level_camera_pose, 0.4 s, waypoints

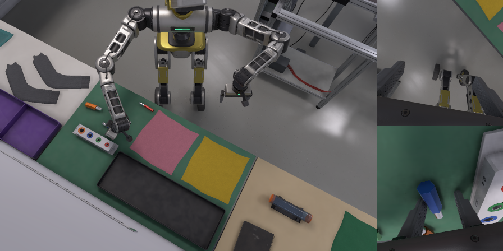R -352 1365 510, -45 87 22, -43 1 -90, 45. L 264 1187 602, 0 100 0, -100 0 -2, 110. Base. Camera 1382, 4 93 37, 100 -4 0
R412841377455587522457501410045 L566797400500600500400500498110 B500500500

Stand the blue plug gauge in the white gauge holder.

R413841378455587521458500409030 L566797401
